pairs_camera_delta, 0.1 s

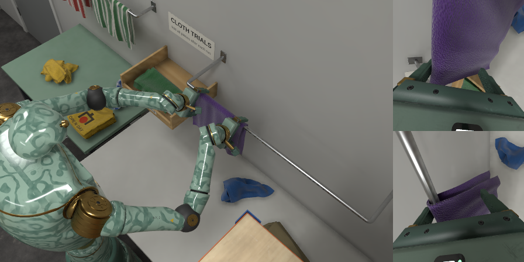R 161 1 1535, 54 -7 84, -45 82 36, 100. L 13 -116 1613, 54 -6 84, -47 81 36, 101. Base. Camera 1776, 1 -58 -81

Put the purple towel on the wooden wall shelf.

R: position x=+3 y=+1 z=+6 rotation rx=-0.2 ry=-0.2 rz=+0.1 grip=-1 | L: position x=+2 y=+0 z=+3 rotation rx=-0.1 ry=+0.0 rz=+0.0 grip=-1
